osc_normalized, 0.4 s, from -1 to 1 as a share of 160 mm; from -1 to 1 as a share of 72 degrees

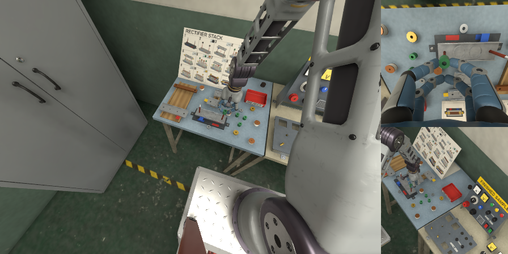R 653 161 932, 0 0 -100, 5 100 0, 16, tips 18 -16 146, 18 16 147, -18 6 143, -18 -6 143. Camera 187 210 1502, 46 15 -88, 31 -95 0

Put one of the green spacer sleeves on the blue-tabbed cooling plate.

[0.000, 0.000, -0.059, 0.000, 0.000, 0.000, 0.99, 0.000, 0.000, 0.000, 0.000, 0.000, 0.000, 0.000, 0.000, 0.000, 0.000, 0.000, 0.000]
